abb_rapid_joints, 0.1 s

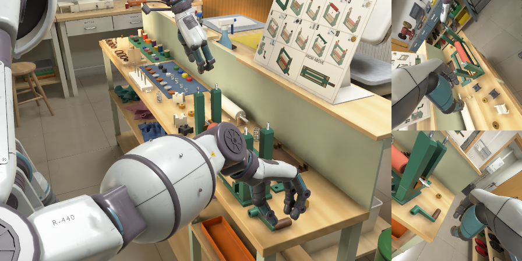R joints -13 63 -4 125 16 -51 41, 495 -429 94, 16 -17 -97, 99 7 15, 25, tips 21 35 153, 30 80 155, 5 80 154. L joints 95 56 -96 127 71 -60 -13, 540 143 268, 26 30 -92, -17 95 26, 47, tips 21 -24 153, 30 -91 154, 6 -91 155. Torso joints 561. Base. Camera 77 -1002 672, 32 82 -47, 92 -38 -4
T_ROB_R: MoveAbsJ [-12.7,63.1,-4.3,125.5,16.5,-51.4,41.3], vmax, fine, tool0;
T_ROB_R: g_MoveTo 24.7;
T_ROB_R: Set_thumb [21.4,35.3,153.1];
T_ROB_R: Set_index [29.7,80.3,154.6];
T_ROB_R: Set_middle [5.5,80.4,154.3];
T_ROB_L: MoveAbsJ [95.1,56.5,-95.7,126.8,70.7,-59.8,-13.0], vmax, fine, tool0;
T_ROB_L: g_MoveTo 47.1;
T_ROB_L: Set_thumb [21.1,-24.0,153.0];
T_ROB_L: Set_index [30.0,-91.5,154.4];
T_ROB_L: Set_middle [5.6,-91.5,154.5];
Set_torso [560.5];
Set_base [0.0,0.0,0.0];

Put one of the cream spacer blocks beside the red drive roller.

T_ROB_R: MoveAbsJ [-12.4,63.1,-4.4,125.5,16.5,-51.6,41.3], vmax, fine, tool0;
T_ROB_R: g_MoveTo 25.0;
T_ROB_R: Set_thumb [22.1,34.8,153.5];
T_ROB_R: Set_index [30.1,80.3,153.9];
T_ROB_L: MoveAbsJ [91.9,62.0,-96.4,121.0,86.9,-55.7,-35.7], vmax, fine, tool0;
T_ROB_L: g_MoveTo 46.9;
T_ROB_L: Set_thumb [21.0,-24.1,153.0];
T_ROB_L: Set_index [30.0,-91.8,154.4];
T_ROB_L: Set_middle [5.6,-92.2,154.6];
Set_base [0.0,-0.1,0.0];
